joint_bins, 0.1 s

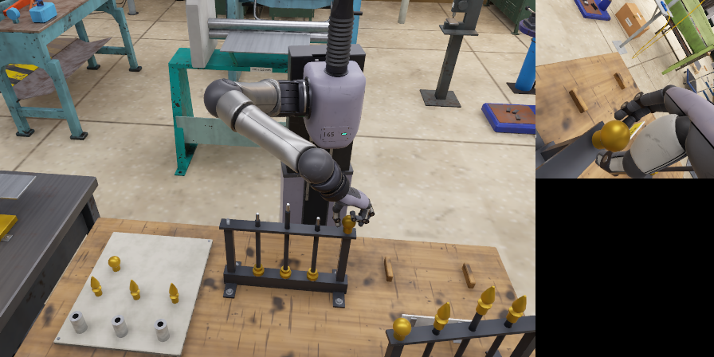R joints 122 38 59 91 147 61 117, 484 -40 231, 0 -1 -100, -10 99 -1, 38, tips 12 14 104, 20 64 106, 6 65 106, -8 34 55. Torso joints 829. Base. Camera 1177 -276 906, -79 6 -61, 7 100 0

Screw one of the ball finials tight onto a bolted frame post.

120 114 135 107 127 158 94 119 128 128 128 128 128 128 128 128 128 128 128 128 128 128 128 128
